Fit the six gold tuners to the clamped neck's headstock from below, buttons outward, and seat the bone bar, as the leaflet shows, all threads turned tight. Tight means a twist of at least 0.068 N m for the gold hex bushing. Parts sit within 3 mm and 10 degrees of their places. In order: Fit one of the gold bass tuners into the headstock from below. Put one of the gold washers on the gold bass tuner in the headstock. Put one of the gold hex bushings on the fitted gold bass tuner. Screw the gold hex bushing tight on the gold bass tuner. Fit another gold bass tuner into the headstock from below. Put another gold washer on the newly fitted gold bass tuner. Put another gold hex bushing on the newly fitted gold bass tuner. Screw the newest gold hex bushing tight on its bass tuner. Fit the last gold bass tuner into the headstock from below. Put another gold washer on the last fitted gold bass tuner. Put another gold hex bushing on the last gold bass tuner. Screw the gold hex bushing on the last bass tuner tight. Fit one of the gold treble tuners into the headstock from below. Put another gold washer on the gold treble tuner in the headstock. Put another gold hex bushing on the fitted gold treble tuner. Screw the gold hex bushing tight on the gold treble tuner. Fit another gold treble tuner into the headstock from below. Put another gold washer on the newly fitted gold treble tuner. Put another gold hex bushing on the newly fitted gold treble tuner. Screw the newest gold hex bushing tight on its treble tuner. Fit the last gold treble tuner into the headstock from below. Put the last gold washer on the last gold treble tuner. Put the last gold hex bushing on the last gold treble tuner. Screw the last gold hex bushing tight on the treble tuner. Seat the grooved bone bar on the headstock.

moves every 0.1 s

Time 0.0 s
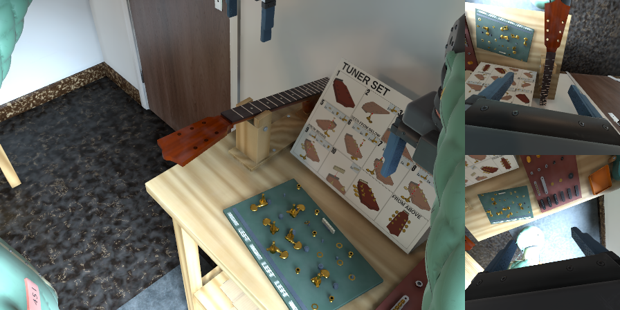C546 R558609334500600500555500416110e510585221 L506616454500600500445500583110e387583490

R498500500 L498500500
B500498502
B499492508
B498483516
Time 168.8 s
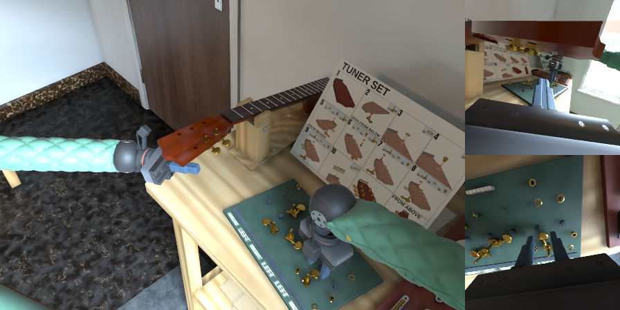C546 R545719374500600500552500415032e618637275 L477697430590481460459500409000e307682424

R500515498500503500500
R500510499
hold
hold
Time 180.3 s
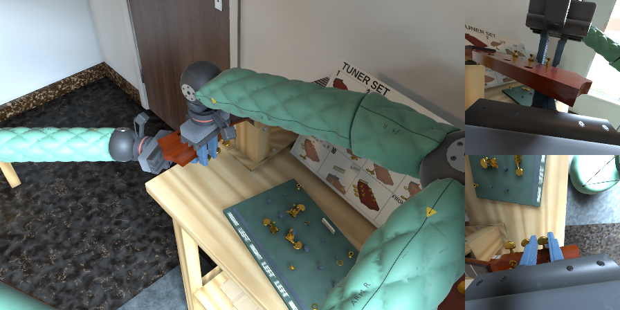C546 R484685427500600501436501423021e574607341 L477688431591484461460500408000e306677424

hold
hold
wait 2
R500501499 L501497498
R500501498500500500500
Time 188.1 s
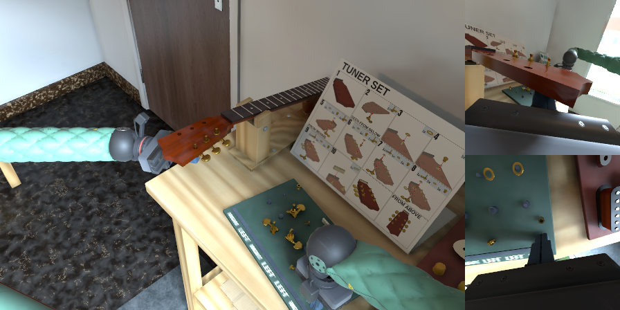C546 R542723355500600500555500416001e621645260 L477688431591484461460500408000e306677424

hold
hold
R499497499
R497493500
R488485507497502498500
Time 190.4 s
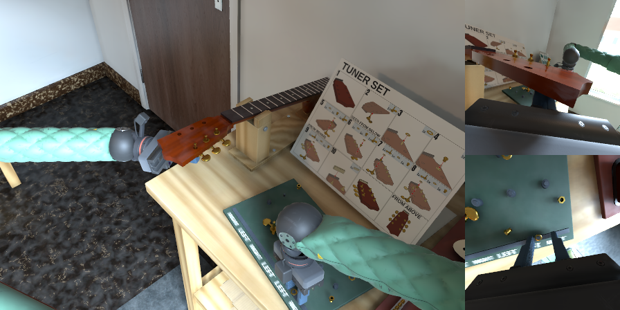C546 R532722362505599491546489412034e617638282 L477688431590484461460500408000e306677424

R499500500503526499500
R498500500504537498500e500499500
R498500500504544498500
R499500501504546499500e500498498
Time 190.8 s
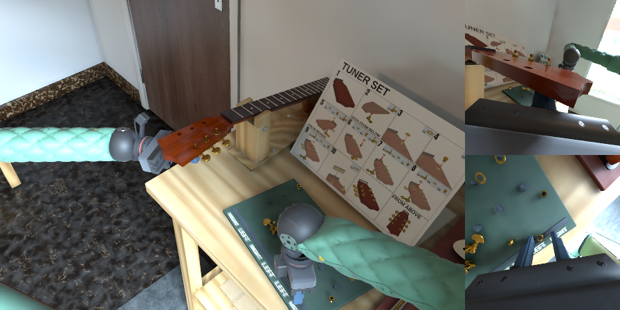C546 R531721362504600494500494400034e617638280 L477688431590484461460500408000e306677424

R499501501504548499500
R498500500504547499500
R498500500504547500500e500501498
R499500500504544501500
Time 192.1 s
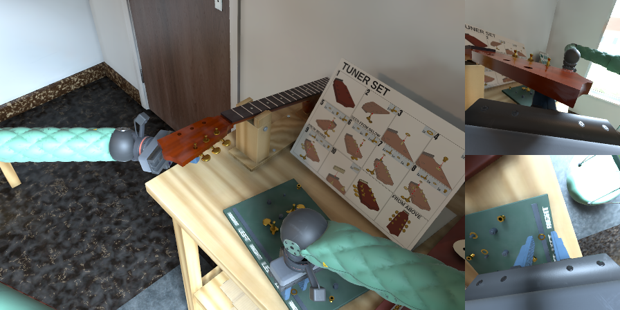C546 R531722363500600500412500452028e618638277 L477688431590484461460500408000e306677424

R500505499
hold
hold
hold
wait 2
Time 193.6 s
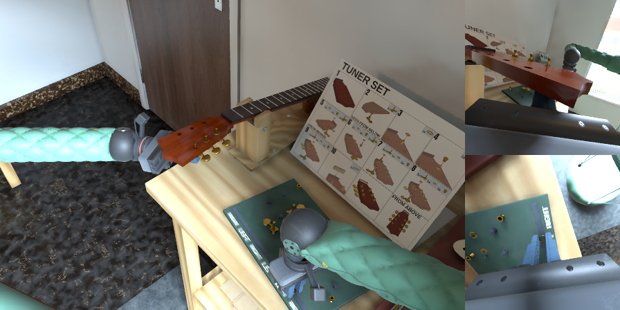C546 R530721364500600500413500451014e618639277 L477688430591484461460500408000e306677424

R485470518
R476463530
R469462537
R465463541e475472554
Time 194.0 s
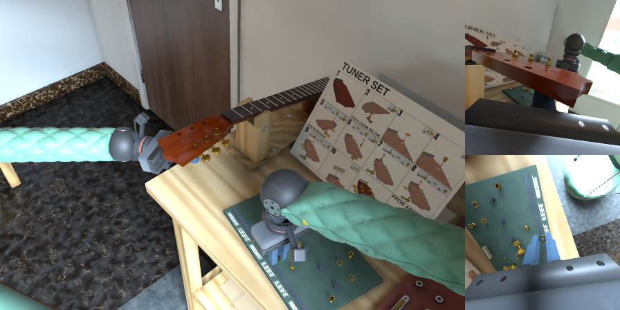C546 R520706377500600500413500451014e612629291 L477688431590484461460500408000e306677424

R464463543e472472553
R464463544e470475552
R465466543e470480548
R464466544e466480549
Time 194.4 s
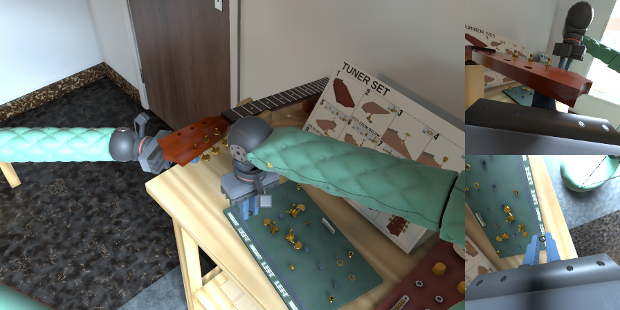C546 R505691396500600500413500451014e601618312 L477688431590484461460500408000e306677424

R464467544e465483547 L500496498
R464468544e464485545
R463470545e462487544
R461472547e458489545 L501497498
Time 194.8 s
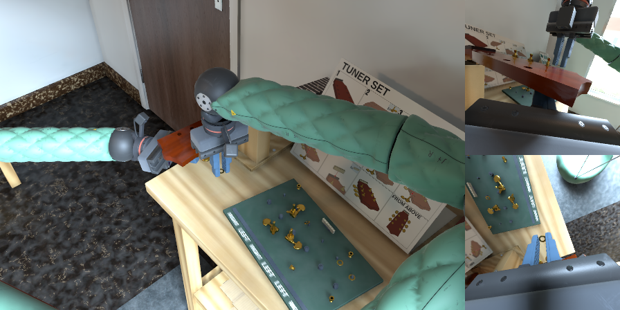C546 R490678415500600499413500451014e586610330 L477688431591484461460500408000e306677424

R461476546e457492544
R466487539e462498539
R475498530e471503531
R487505516
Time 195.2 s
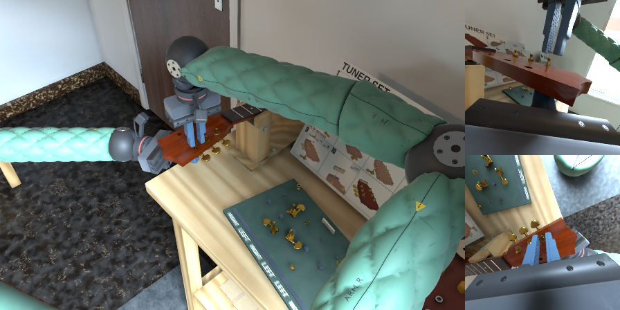C546 R477673431500600499413500451014e570607345 L477688431590484461460500408000e306677424

R496506504
hold
hold
L500496499
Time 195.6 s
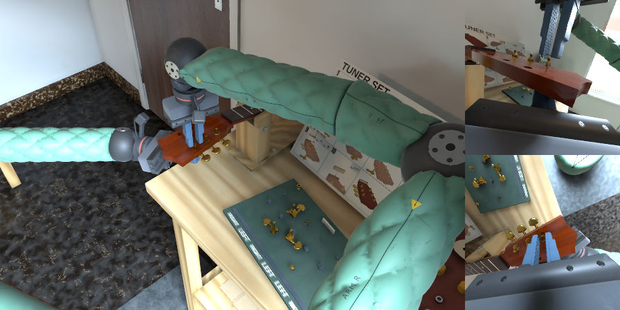C546 R476675431500600500413500451014e569608346 L477688430590484461460500408000e306677424

hold
L501497498
hold
R501500498 L501497498
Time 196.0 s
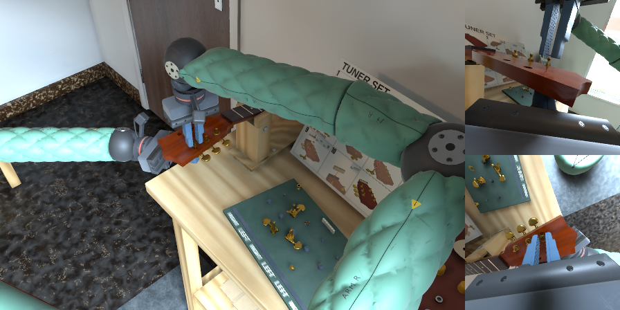C546 R476675431500600500413500451014e569608346 L477688431591484461460500408000e306677424

R502500497
hold
R501500498
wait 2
R500501498
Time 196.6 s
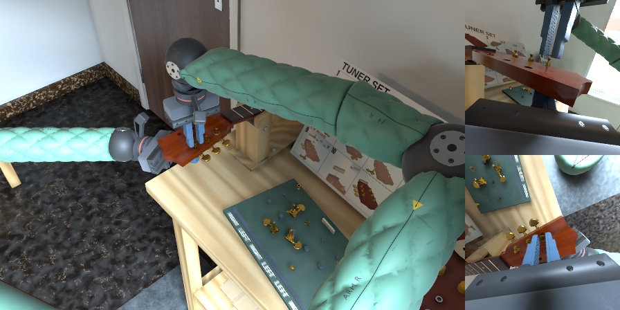C546 R477675431500600500413500451014e570608346 L477688431590484461460500408000e306677424

R500502499
R500504499
R500505499
R500506498
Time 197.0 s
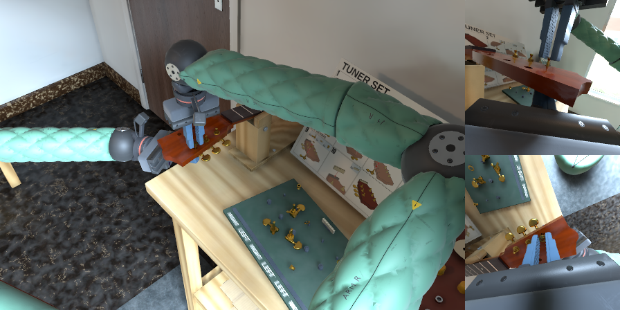C546 R476676431500600500413500451014e570609346 L477688431590484461460500408000e306677424

R501506498
R501505498
R501504498
R500503498
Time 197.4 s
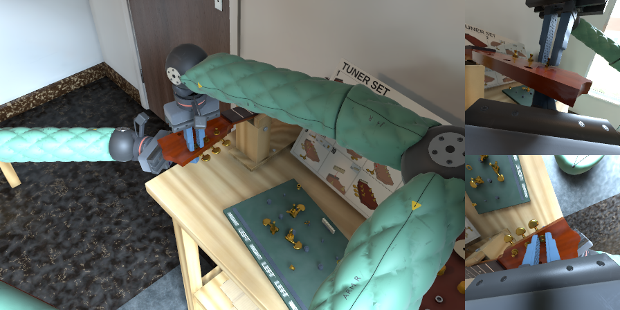C546 R477678431500600500413500451014e570610347 L477688431590484461460500408000e306677424

R500502499
hold
hold
hold
R501500498500500500506
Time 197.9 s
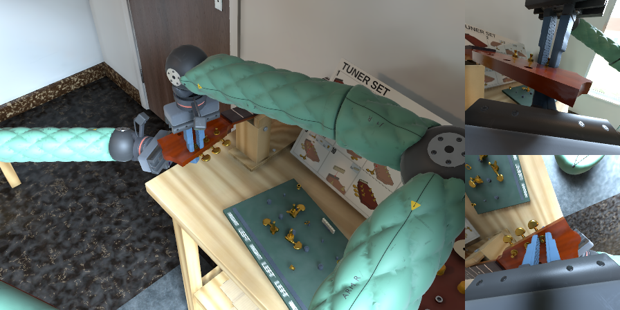C546 R476679431500600500413500451014e570610347 L477688431590484461460500408000e306677424

hold
hold
hold
R500498499
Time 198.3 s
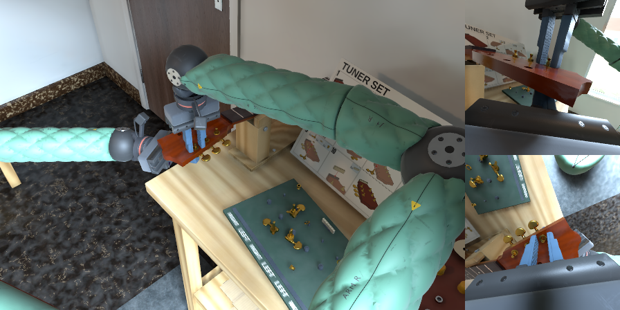C546 R477679431500600500413500451020e570610347 L477688431590484461460500408000e306677424

R500495499
R505490494
R515485487
R530488478
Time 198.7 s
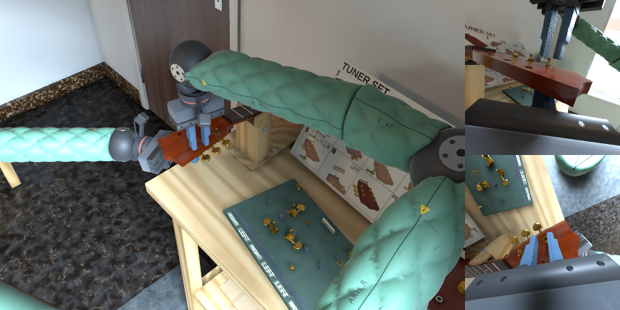C546 R481674428500600500413500451020e572609344 L477688431590484461460500408000e306677424

R546499471500499500500e535505466 L501496498
R556512467500498500500e541511460
R559519467e542517458
R559524469500499500500e541521458
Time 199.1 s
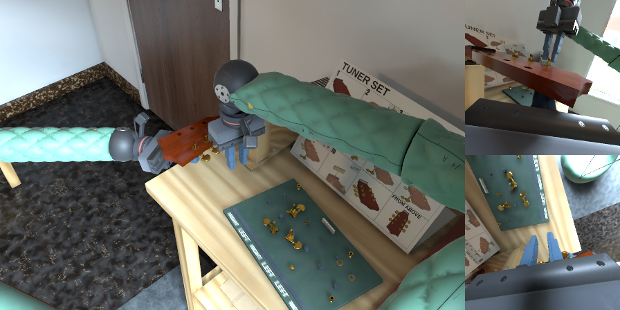C546 R503679415500600500414500450020e589612327 L477688431591484461460500408000e306677424

R557526471500499500500e537523459
R557528472500498500500e534524459 L500497498
R559531471e532526457
R557531472e528526458
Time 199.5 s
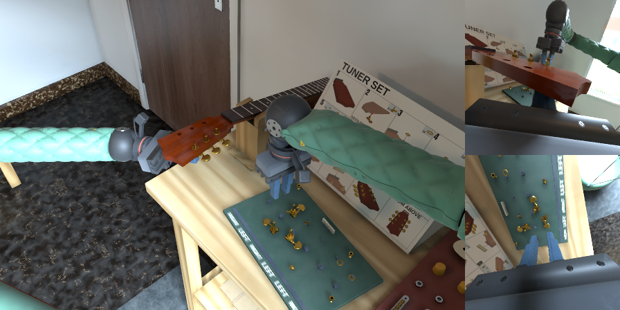C546 R527691404499600500415500448020e604621307 L477688430591484461460500408000e306677423

R556532473500499499500e525526459
R555533473500498499500e522527460
R556535474e521526457
R554536475500499500500e517526460
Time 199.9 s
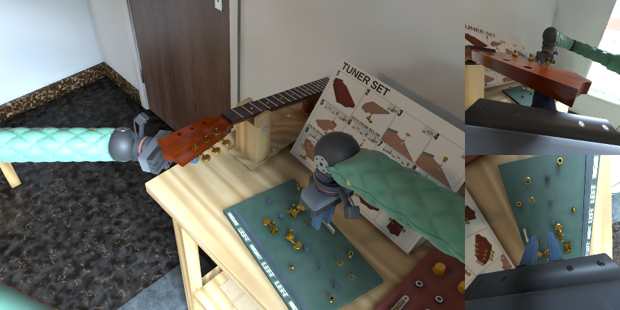C546 R550705393500600501416500446020e614632288 L477688430591484461460500408000e306677423

R551535477500499500500e514526464 L501497499
R543532480e510522472
R529524486500499500500
R516515492
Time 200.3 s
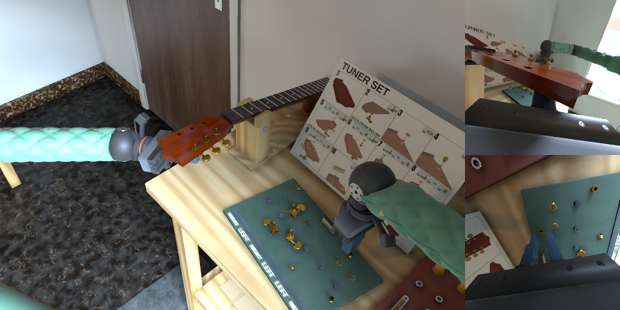C546 R566717386499600500416500445020e619640274 L477688430591484461460500408000e306677424

R505507496
hold
R499500500
hold
hold
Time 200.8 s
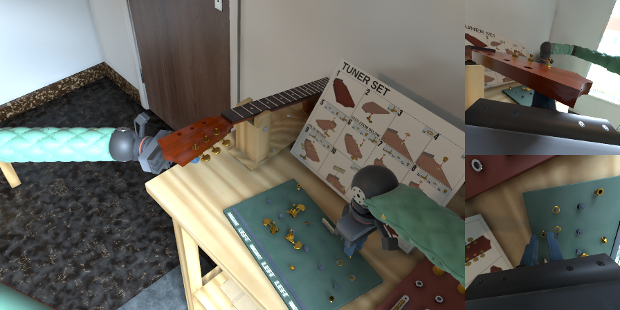C546 R566718386500600500416500445020e619641273 L477688431590484461460500408000e306677424

hold
R499500500
R498500500
hold
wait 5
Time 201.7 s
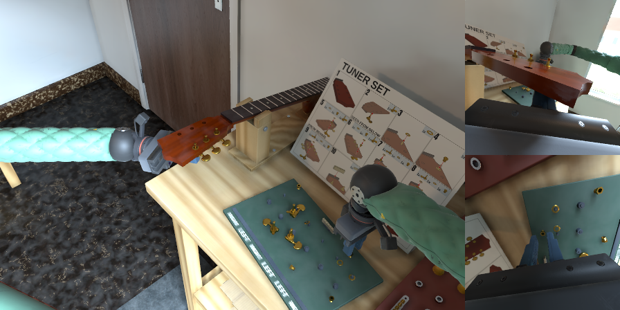C546 R566718387500600500416500445020e619641274 L477688431590484461460500408000e306677424

R500502499500510500500
R500504498500521500500
R500507498500529500500e499499505
R499509497500531499500
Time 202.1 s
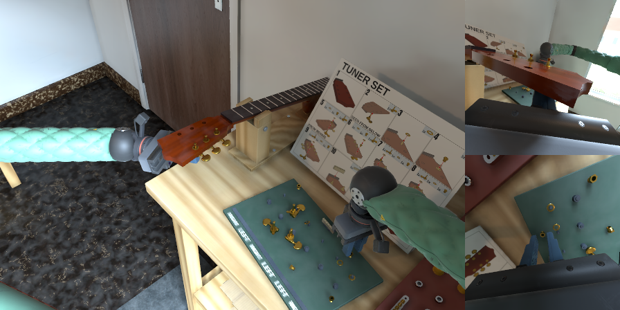C546 R566719386500600500406500467020e619641274 L477688431590484461460500408000e306677424

R499508498500522499500
R499506498500510500500
R500503499
hold
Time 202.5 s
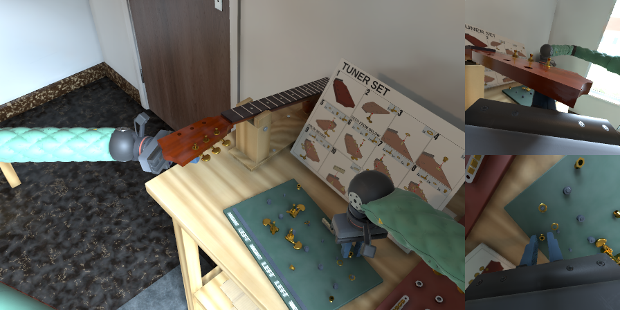C546 R566721386500600500401500487020e619642274 L477688431590484461460500408000e306677424

R500501499500500500500
hold
hold
hold
R500500499500500500480
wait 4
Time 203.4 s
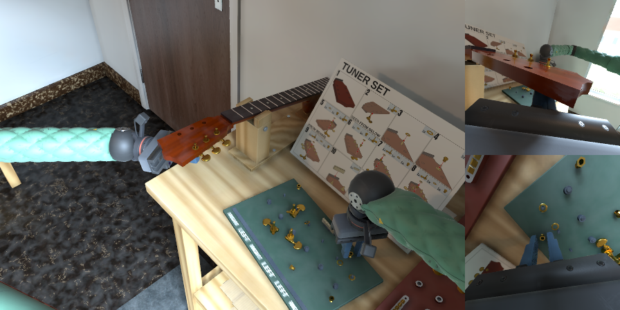C546 R566722386500600500401500487019e619642274 L477688431590484461460500408000e306677424

hold
hold
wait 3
R499497498
R498492499500499500500
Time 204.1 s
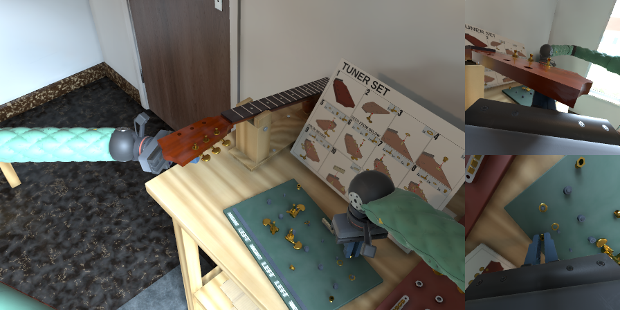C546 R566721386500600500401500487009e619642274 L477688431590484461460500408000e306677424

R490483504500495500500
R480475509500490500500
R466469516500483500500e490483533
R454467522500479500500e486478543
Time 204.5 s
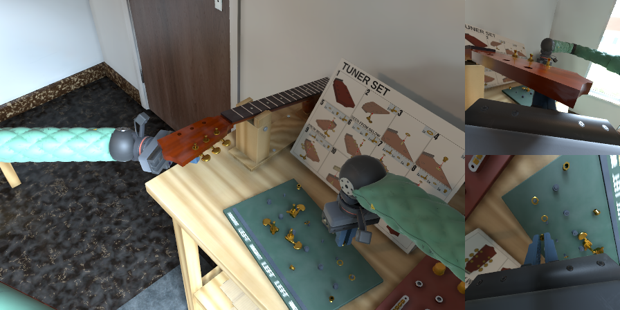C546 R558712390500600500404500474009e617637280 L477688430591484461460500408000e306677424

R448468525500476500500e483478549
R447470525500476500500e481480549
R447471524500476500500
R447470525501476501500
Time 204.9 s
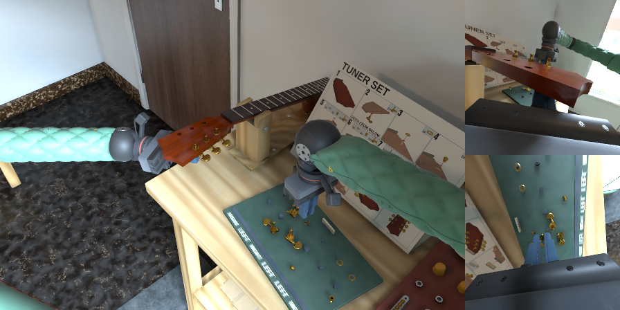C546 R539700399501600500416500446009e609628299 L477688431590484461460500408000e306677424

R447471525501477501500e475486548
R446472525500476501500e471485550
R447472526500476500500e469486549
R447472525500476500500e468489547
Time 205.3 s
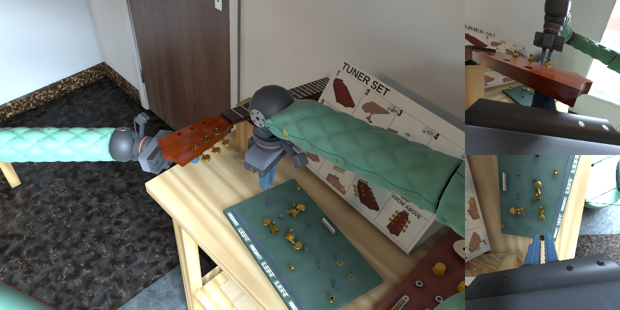C546 R514687412500600499442500418009e598621318 L477688431590484461460500408000e306677424

R446472525501476500500e465490547
R447474525501477501500e464492545
R445474526501476501500e460492545 L501496498
R447477525500477500500
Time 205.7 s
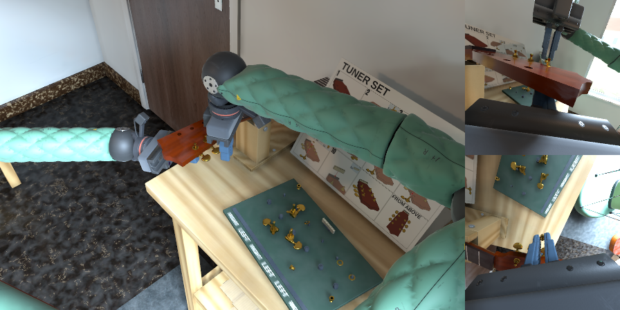C546 R492676423500600500474500404009e584616337 L477688431590484461460500408000e306677424

R454484521500480500500
R463493516501484500500
R480502508501491501500
R493507502 L501497498
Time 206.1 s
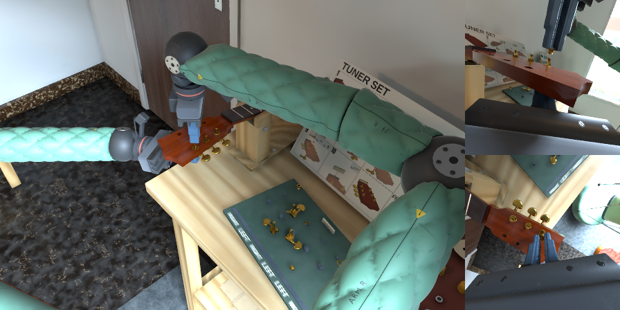C546 R477671431500600500496500400009e572616348 L477688431590484461460500408000e306677424

R501507499
hold
R500501498
hold
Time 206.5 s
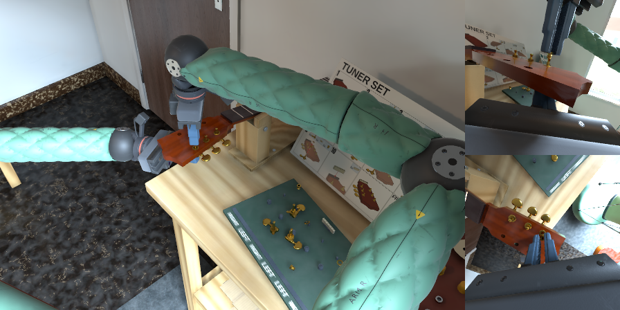C546 R476673431499600500496500400009e572617348 L477688431590484461460500408000e306677424

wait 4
R501501498
hold
hold
hold
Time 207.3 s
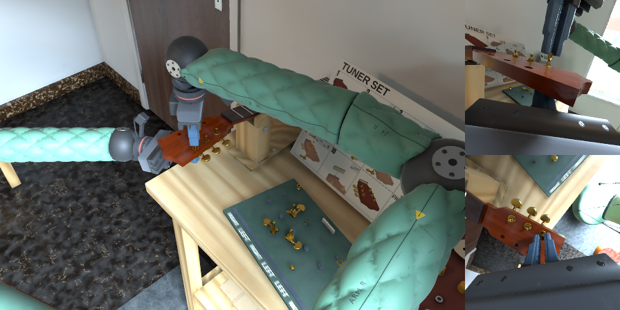C546 R476674431499600500496500400009e573617348 L477688431590484461460500408000e306677424

R501501498500488499500
R501503498500468499500e500511506
R501505498500454500500
R501506498500448500500
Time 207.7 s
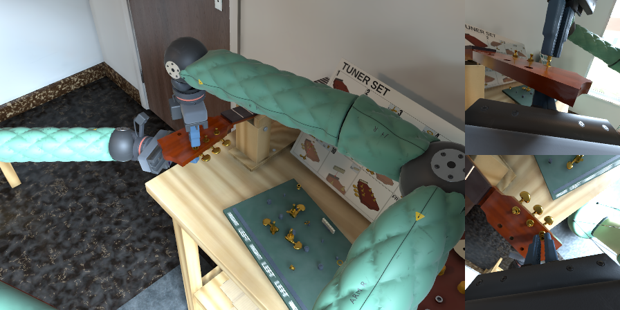C546 R476674431500600500534500406009e573621350 L477688431590484461460500408000e306677424

R501506498501448500500e502521507
R501505498501447500500e501518506
R501503498500447500500e501518506
R501502499500448500500
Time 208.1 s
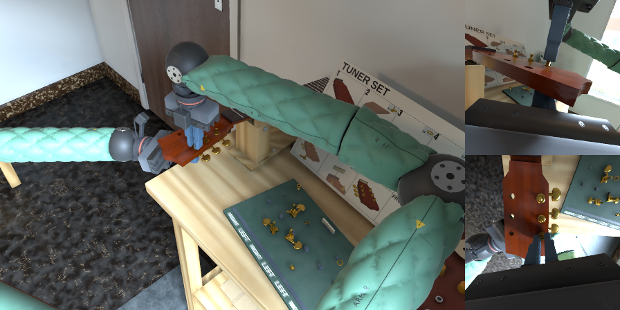C546 R476676430500600501585501447009e575628351 L477688431590484461460500408000e306677424

R501501499500448500500 L501496498
R501502498500447500500e499516506
R501502498500448500500
R501501499501447500500 L500497498
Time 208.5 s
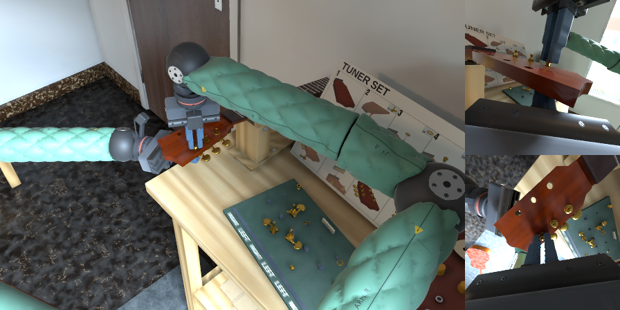C546 R477677430499600500596501528009e576634353 L477688431591484461460500408000e306677424

R501501499501459500500
R501501498501478499500
hold
hold
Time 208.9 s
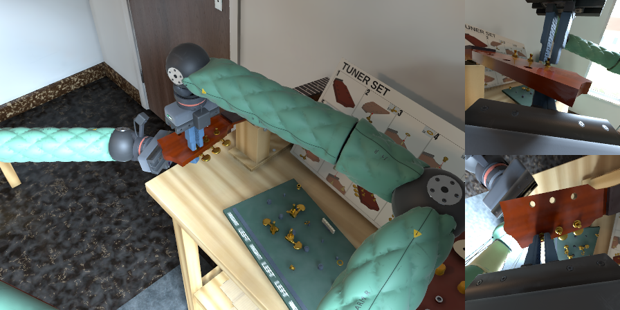C546 R477677430500600500578500562009e576638353 L477688431590484461460500408000e306677424

hold
R500502499500524500500e497494501
R500503499500547500500
R500502498500558500500
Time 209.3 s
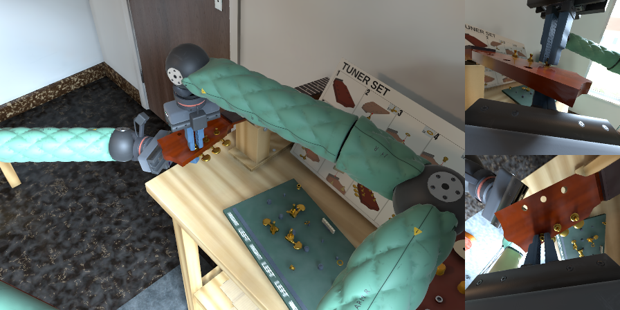C546 R477678431500600500594500533009e575635353 L477688430590484461460500408000e306677424

R501502498500558500500e497488499
R501502498500560500500
R501502498500559500500
R501502498500561500500e495486499
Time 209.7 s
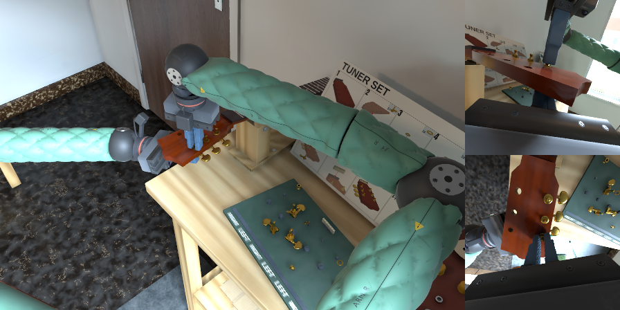C546 R476678431500600501588500452009e575629352 L477688431590484461460500408000e306677424

R501502499500559500500
R501502499500558500500e495484498
R501502499500560500500
R501502498500559500500
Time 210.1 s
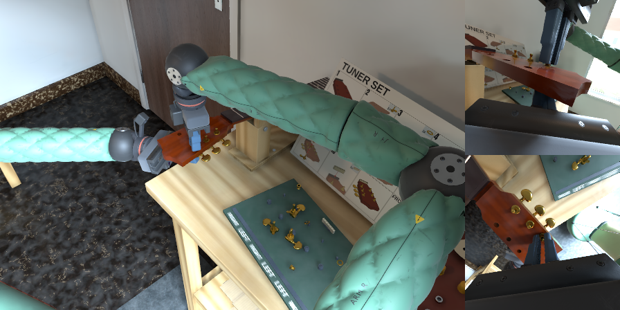C546 R476678431500600500522500402009e574622350 L477688431590484461460500408000e306677424

R501502498500559499500e493483498
R501502498500559499500
R501502498500559499500e491481498 L501496498
R501502498500559500500
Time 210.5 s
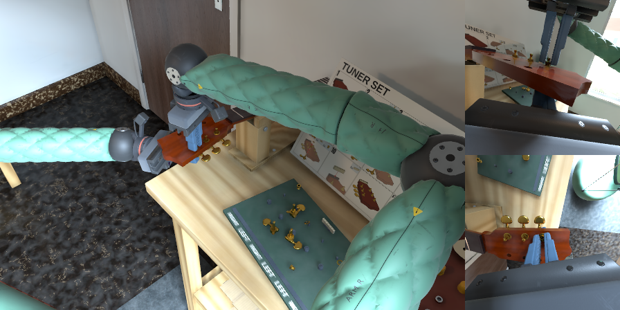C546 R476678431500600500451500413009e571614348 L477688431590484461460500408000e306677424

R501502498500560500500e490480498
R501502498499560500500
R501502498499560499500e488478497
R501502498500558499500 L501497499
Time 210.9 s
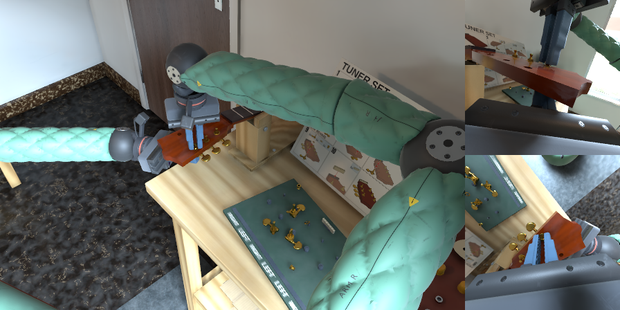C546 R477678431500600500401500490009e568605345 L477688431591484461460500408000e306677424

R501502498500561499500e485476496
R501502498500561500500
R501502497500561500500 L500497498
R501502497500562499500e480474496
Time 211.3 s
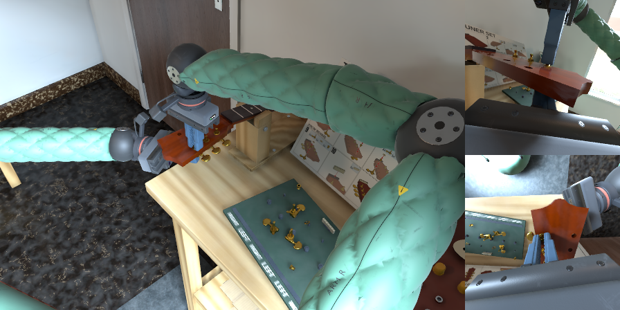C546 R477678431499600500428499570009e563594342 L477688431590484461460500408000e306677424

R501502497499562499500
R500502498499562500500
R500502498500562500500e473472495
R500502498500556500500
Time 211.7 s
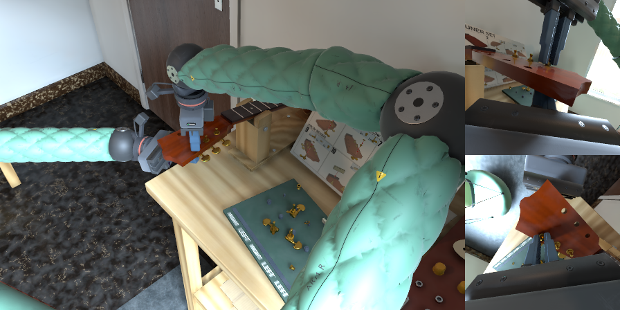C546 R477678431499600500509500600009e553581338 L477688431590484461460500408000e306677424

R501502498500535499500
hold
R501502498500502500500
hold
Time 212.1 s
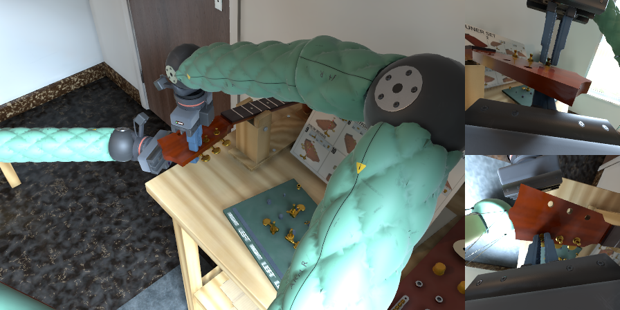C546 R477678431500600500539500592009e549576337 L477688431590484461460500408000e306677424

R501502498500494500510
R500502498500473500507
R500502498500451500500
R501501498500440500500
